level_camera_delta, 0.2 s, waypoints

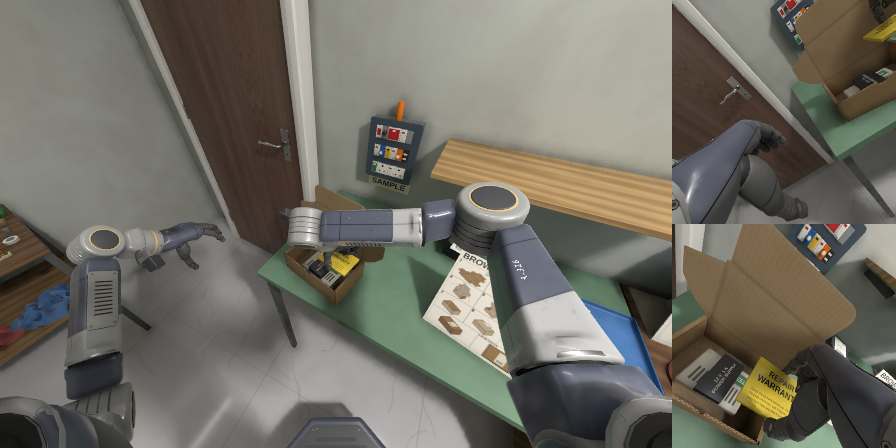R 7 501 401, 1 100 0, 63 -1 78, 45, tips 14 5 124, 15 86 125, 6 44 65, -10 42 58, -22 41 52. L -371 503 421, 12 97 21, -48 25 -84, 85, tips 15 3 124, 21 -96 126, 4 -96 126, -12 -98 122, -27 -95 107. Base. Head 0 43. Camera 667, 0 68 73, 100 0 0

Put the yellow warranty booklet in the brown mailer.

R467523538500501501485t500507500i500493500m500500500r500500500l501500500 L500501500t500500500i500500500m500500500r500500500l499497499 B500500500
